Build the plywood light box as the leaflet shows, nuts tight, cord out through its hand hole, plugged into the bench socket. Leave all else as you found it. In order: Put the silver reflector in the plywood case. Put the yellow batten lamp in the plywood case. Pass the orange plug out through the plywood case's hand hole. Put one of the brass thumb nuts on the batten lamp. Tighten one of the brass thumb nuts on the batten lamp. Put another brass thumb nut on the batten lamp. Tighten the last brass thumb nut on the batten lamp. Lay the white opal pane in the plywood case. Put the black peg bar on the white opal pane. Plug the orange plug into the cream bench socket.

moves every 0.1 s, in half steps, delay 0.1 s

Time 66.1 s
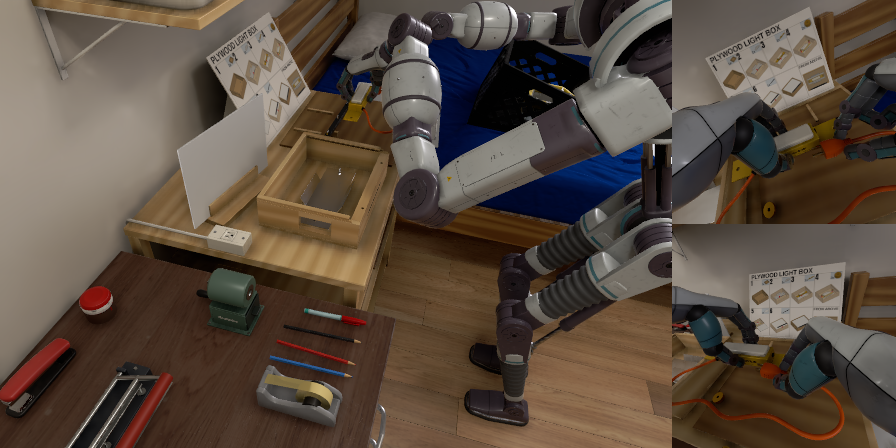C542 R539658587477577440404493528002t526542653i524573655m509556578e690621630 L524657563505598517597500474034t522462652i530407654m506407654e555658445

hold
hold
hold
R501502498t499511497i502489496 L503496499
hold
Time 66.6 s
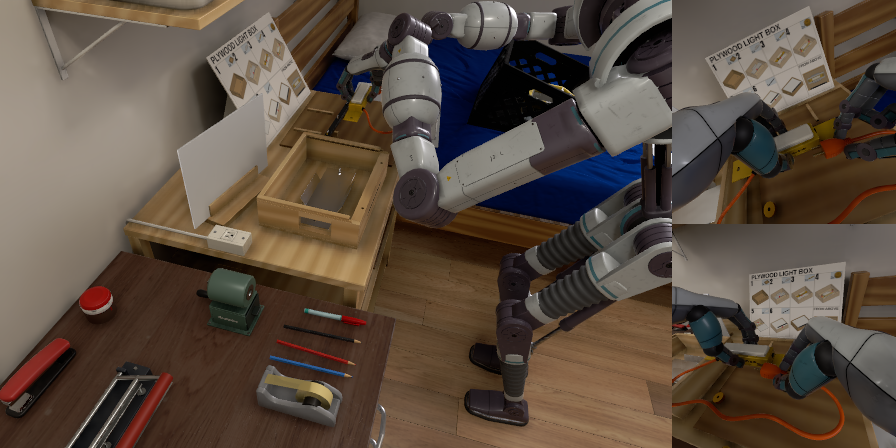C542 R539658587477576440404493528002t526542653i524573654m509556578e690621630 L524657564505598517597500474034t522462652i530407654m506407654e555658445

hold
hold
hold
R490472470500506500500 L493466470500502500500e457464462
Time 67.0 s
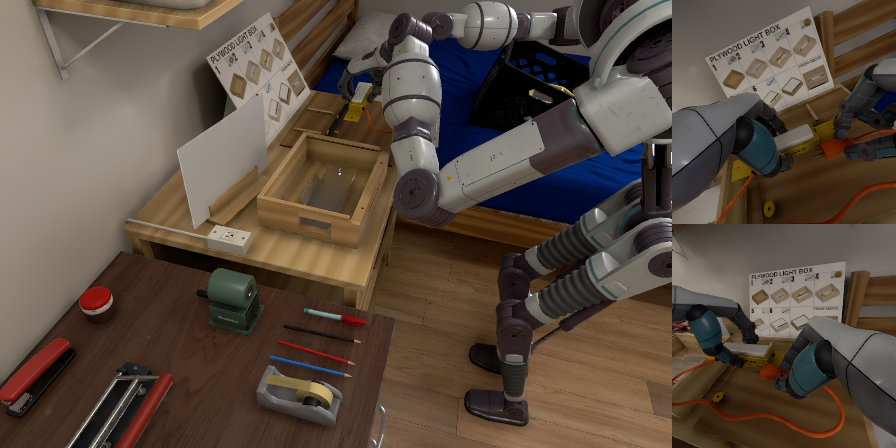C542 R539658587477576440404493528002t524542653i524572654m509556578e690621630 L525657564505598517597500474034t522462652i530407654m506407654e555658445

R481446441500510500500 L483440437502504501500e416428423
R477444423500508500500t501514496i502488496m500499501 L473440412e411416394
R478466421500506500500t501517495i502486495 L473468399501502498500e447450392
R483482424t502520494i503483494 L472484396t500475492i499517497e480482393
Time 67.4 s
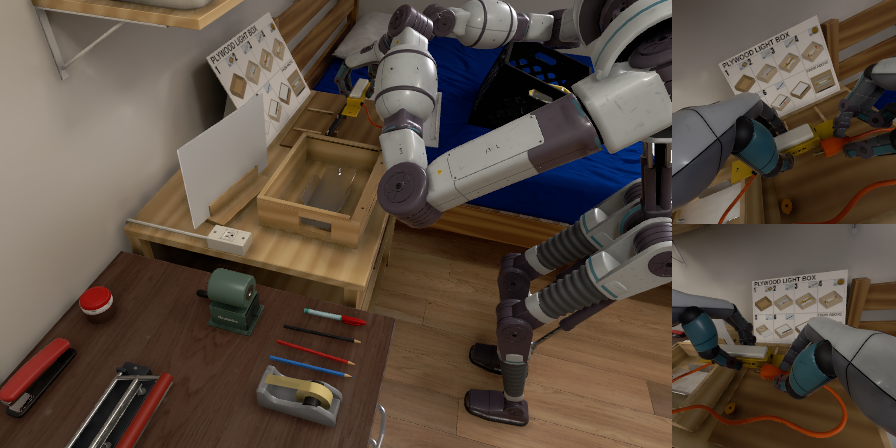C542 R535649575474576441406494533002t524542653i524572654m509556578e683628628 L521648550504598517596501473034t523462652i530407654m506407654e540645426

R488496427t502523492i503480492 L473498394e499498392
R489502425t502525491i504477491 L472502391e509498390
R486502421t502523491i504478491 L471502391e514494390
R487504419t501516495i502485495m500501499 L471502391e516490389
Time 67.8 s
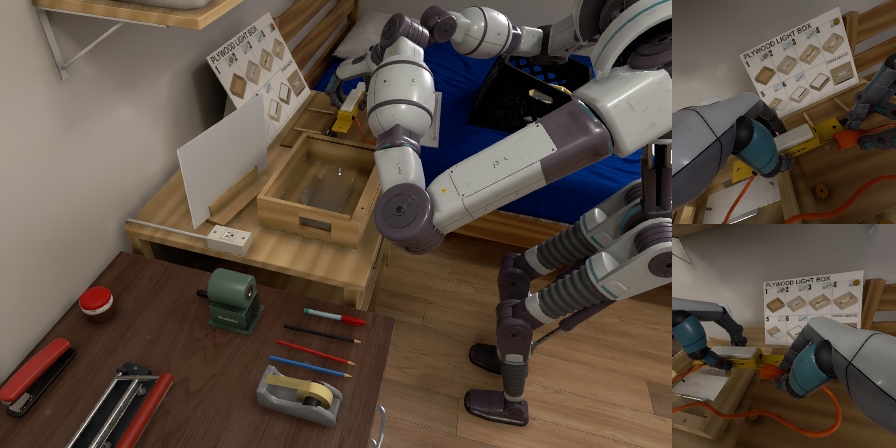C542 R532648559473576441406493534001t524543653i524572654m509555579e674639622 L515648528504598518596501472034t521462653i529407655m506407654e541645403

R487504419t501511497i502489497 L471504391e521488389
R488504422t501512496i502488496 L471502391e525484389
R488502422t501516495i503484494 L472504393497500501500e531480392
R488504422t500513496i502487496 L474506397e539484398
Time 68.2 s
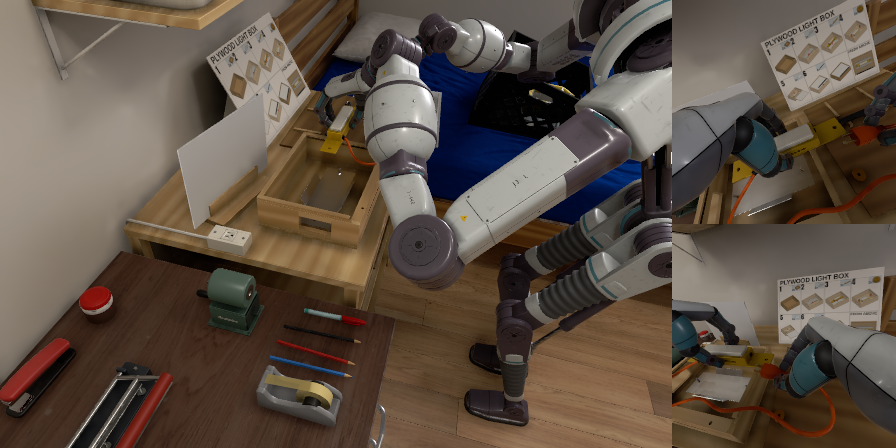C542 R529649542473576441406493534002t525542653i524572654m509556578e664651613 L508649504505598518596500472034t522462653i529407655m506407654e547642379

R490506427t500512496i502489496 L475512404e546494411
R493512444t500513496i502488496 L481526427
R495516461 L488538453500500500500
R497518480t500512496i501489496 L495550479
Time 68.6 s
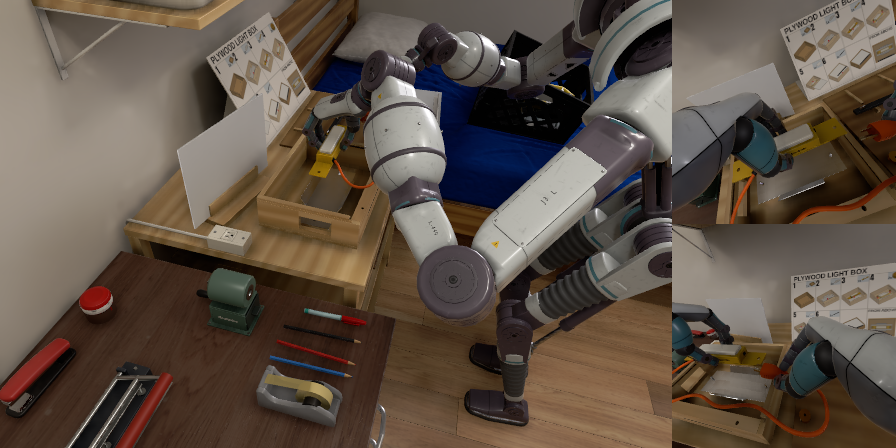C542 R526651528473576441406493534002t524542653i524572654m509556578e657659606 L503654486504598517596501472034t522462653i529407655m506407654e556641363

R498522490 L497560492
R500524496 L499564497
R501524498 L501566498
R500524500 L501566498e522516491
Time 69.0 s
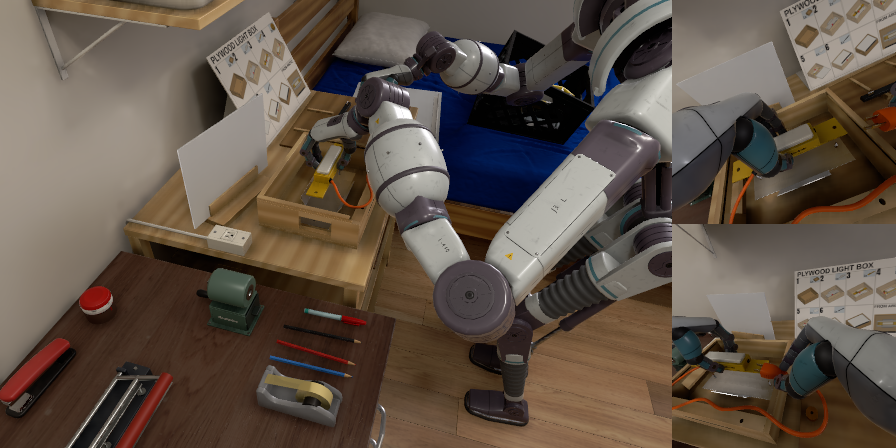C542 R526656525473576441406493534002t524542653i524572654m509556578e658661603 L502667485505598517596500472034t522462653i529407655m506407654e562645361

R502524501 L501562498e520514492
R502516501 L500538500e513510496
Le505504498
hold
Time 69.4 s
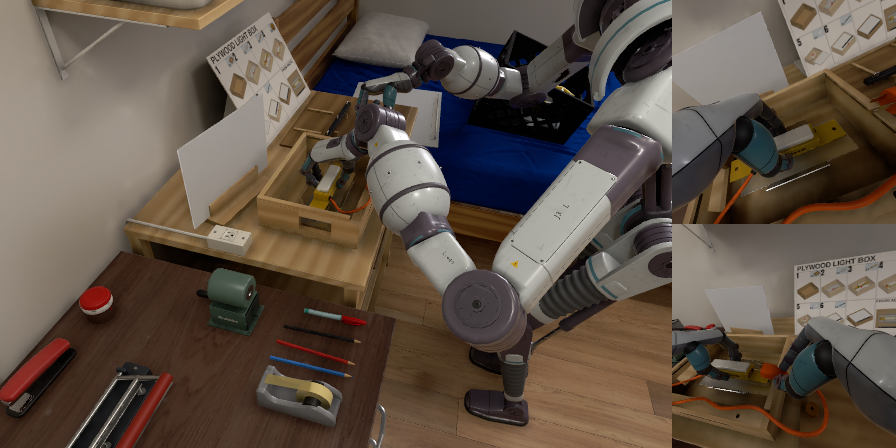C542 R526660525473576441406493534002t524542653i524572654m509556578e660662603 L503678485505598517596500472034t522461653i529407655m506407654e564647360

hold
L499500497504502500500
L498500499508502497500
L498502499511502497500
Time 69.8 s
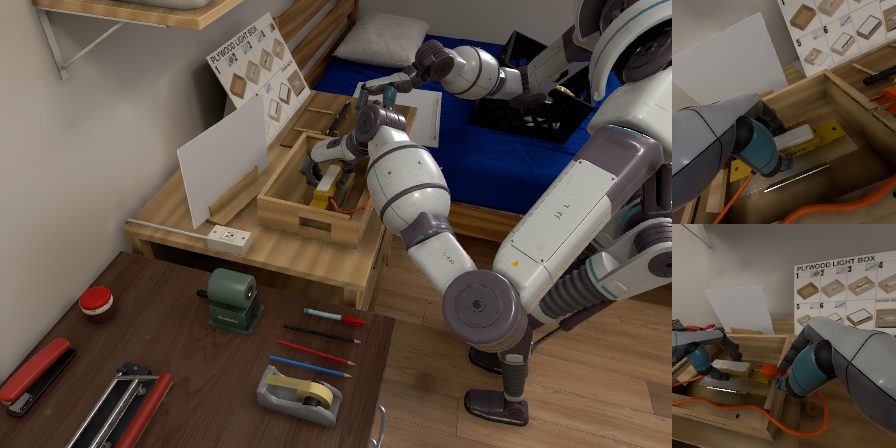C542 R526660525473576441406493534002t524542653i524572654m509556578e660662603 L502678484505598518596500472034t522461653i529407655m506407654e565647359

L500502500510504498500
hold
hold
hold
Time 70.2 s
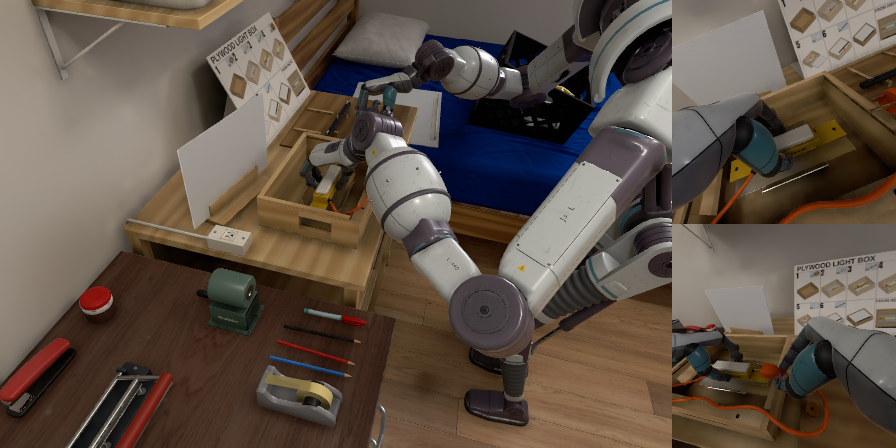C542 R526660525473576441406493534002t524542653i524572654m509556578e660662603 L502679485507597523595500470034t522461653i529407655m506407654e566647357

hold
hold
L499502497
L498506499501500498500t500476491i501518496
L500508500
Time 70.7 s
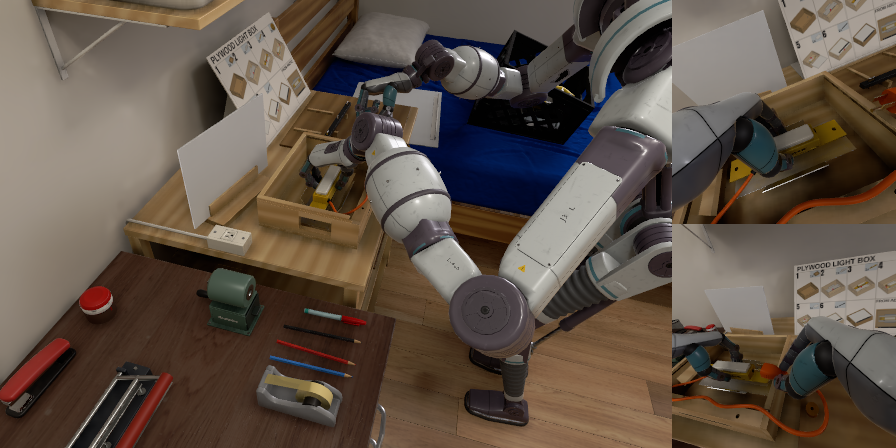C542 R526660525473576441406493534002t524542653i524572654m509556578e660662603 L502680485508597523595500470034t522461653i529407655m506407654e567647357

L500506500
L500508500
L500510500
L500512500501500498500
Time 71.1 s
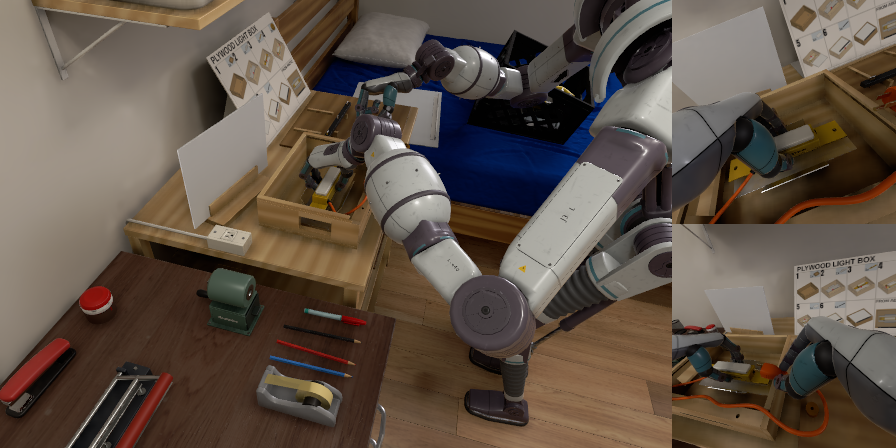C542 R526660525473576441406493534002t524542653i524572654m509556578e660662603 L502680485507597523596500470034t521462652i530408654m506407654e567648358

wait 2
L502506501
L504502502
L504496502
Rt499512497 L504494500
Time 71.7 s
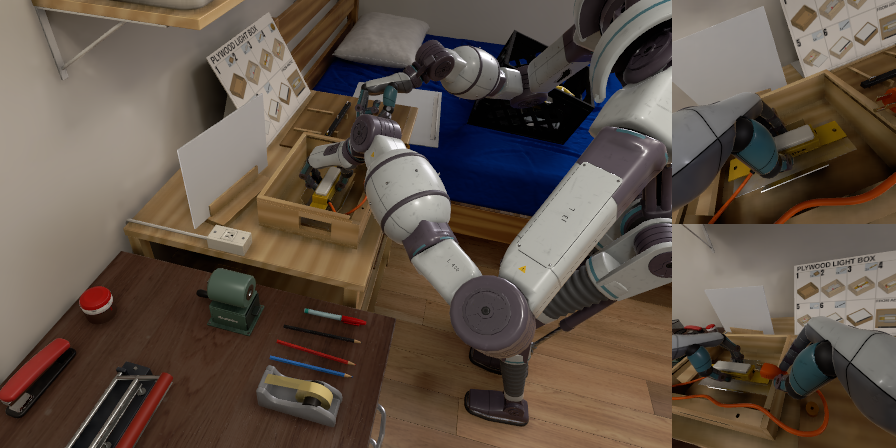C542 R526660525473576441406493534002t524542653i524572654m509556578e660662603 L502680485508597524596499471034t521462652i530408654m506407654e567648358

L502494501500500500500
L500500500
L500502500
L500504500502502501500
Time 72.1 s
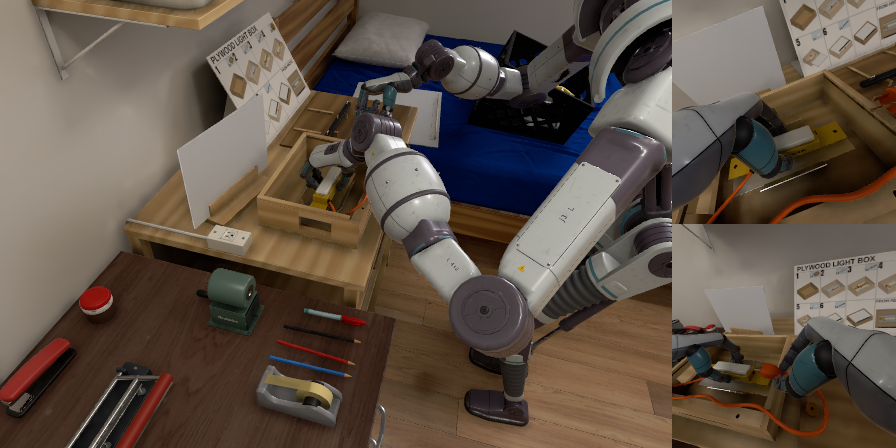C542 R526660525473576441406493534002t524542653i524572654m509556578e660662603 L503680485508597523596499471034t521462652i530408654m506406654e567648358

L500504500
L501506498500500500500t502476492i499517496
hold
L500502500
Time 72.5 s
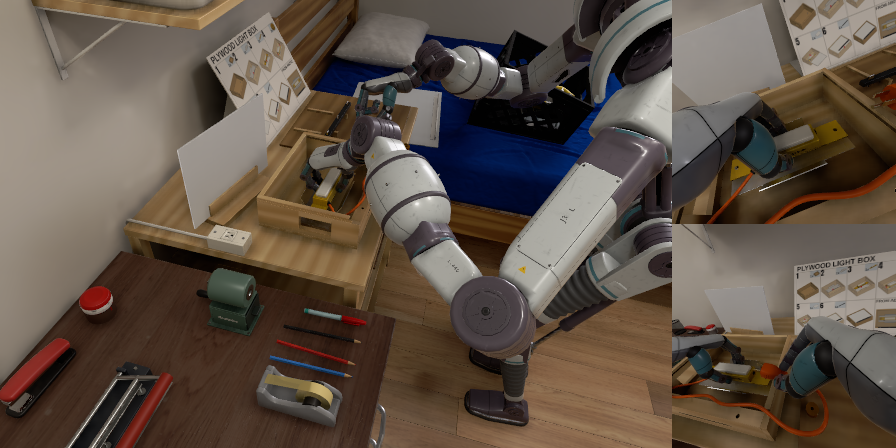C542 R526660525473576441406493534002t524542653i524572654m509556578e660662603 L503682485509597524596499471034t521462652i530408654m506406654e567648358

hold
hold
L500498500499498502500
hold
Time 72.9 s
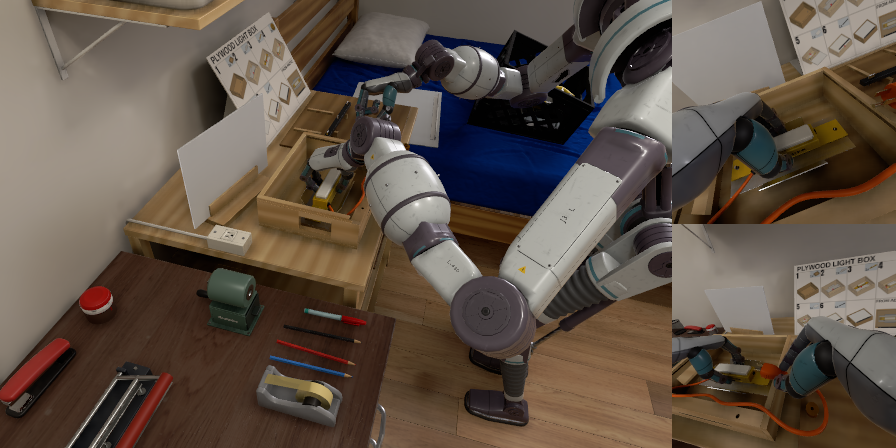C542 R526660525473576441406493534002t524542653i524572654m509556578e660662603 L503682485509597524596499471034t521462652i529408654m506406654e567649358

L499500502500498500500
L497500501500498500500
L497500501499498502500
L497500501499496502500
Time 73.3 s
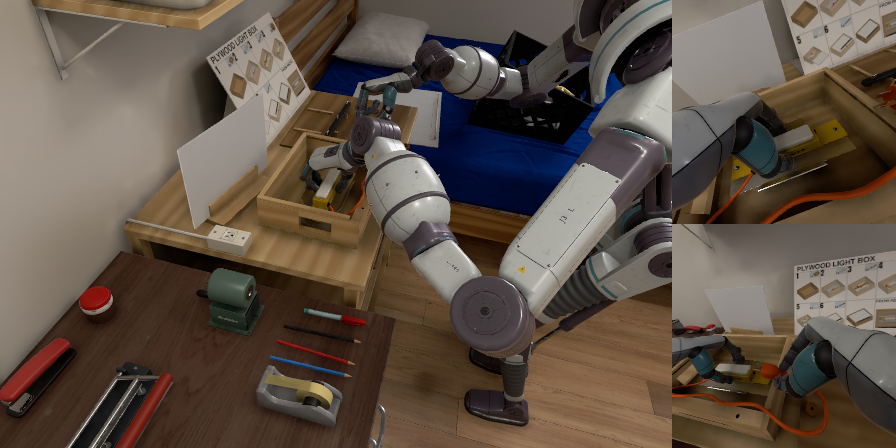C542 R526660525473576441406493534002t524542653i524572654m509556578e660662603 L502682485508597524596499472034t520462652i529408654m506406654e567649359

hold
L500498500497498501500
L500498500
L500498500499502502500
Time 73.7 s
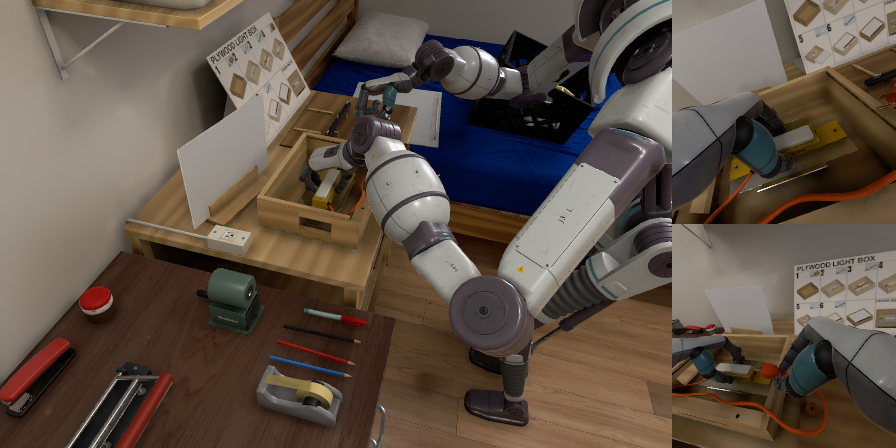C542 R526660525473576441406493534002t524542653i524572654m509556578e660662603 L502682485507597523597499474034t520462652i529408654m506406654e567650360

L503498499
L504496497500502500500t503476492
hold
hold
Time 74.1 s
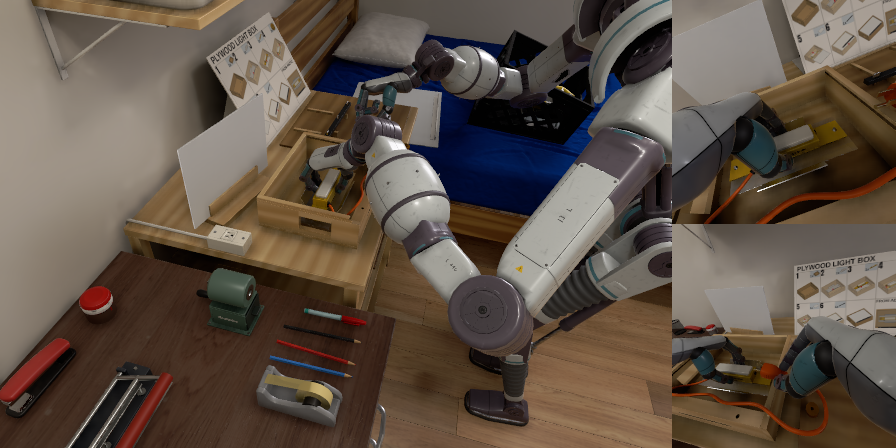C542 R526660525473576441406493534002t524542653i524572654m509556578e660662603 L502682485507597522596499473034t521462652i529408654m506406654e567649359

hold
L501504498
L501510498502502501500
L501514498
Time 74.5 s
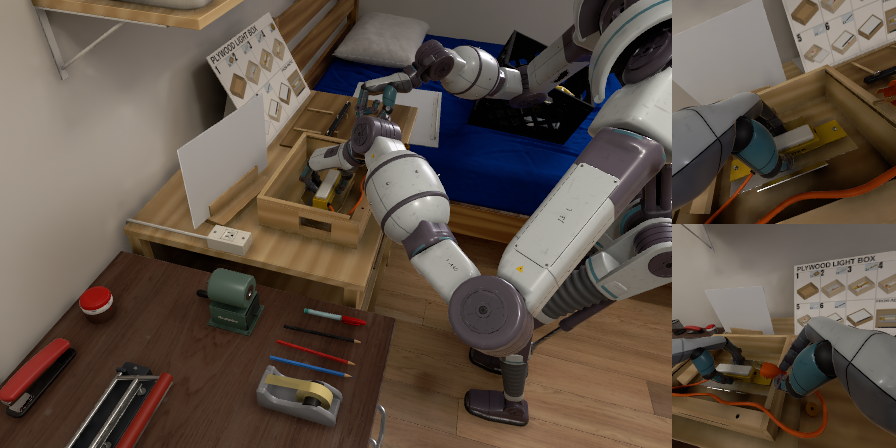C542 R526660525473576441406493534000t523543653i524571654m509556578e660662603 L502684485507597522596499472034t521462652i529408654m506407654e568650359

L501514498503502499500t502482494i500513497m500507498
Rt500511496i502490497m500500501 L501510498t500494498i500504499m500502499
Rt499507498i501494499 Lt499500500i500499500m500499500
Rt499503499i500499500m500499502 Lt500501500
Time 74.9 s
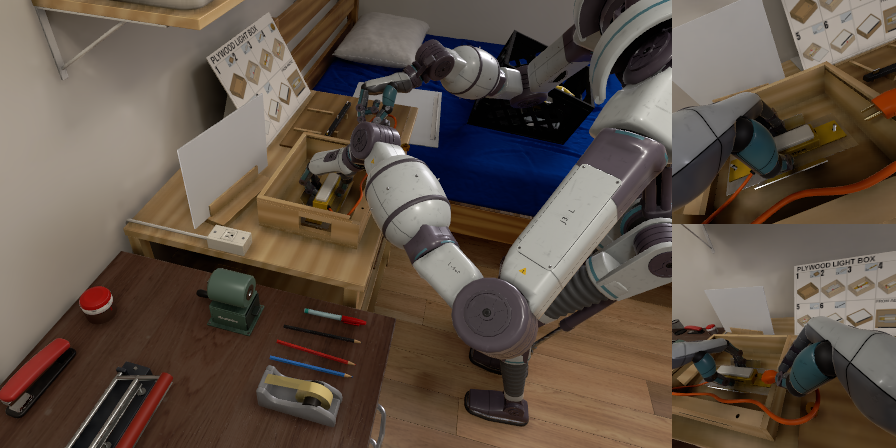C542 R526660525473576441406493534000t523548652i525565652m509556578e660662603 L502685485507597523596500472036t521463652i529406654m506406654e569650358

Rt499504499i500498500m500499502 Lm500498501
Rt499506498i500496499 Lt500501500i500499500
Rt500507498i501495499 Lt500503500i500497500m500495501
Rt500508498i501494498 Lt500510500i500493500m500491501
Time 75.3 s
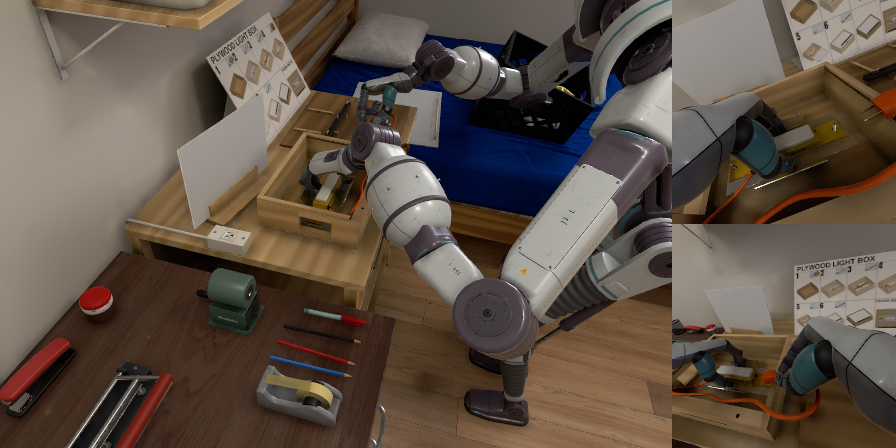C542 R526660525473576441406493534000t523549652i525565653m509555580e660662603 L502685485507597523596500472039t521465653i529404654m506406654e569650358

Rt500509497i501493497m500500499 Lt500516500i500492500m500488501
Li500495500m499487501
Lt500513501i500499500m499486501
Lt500515501i500502500m499485501
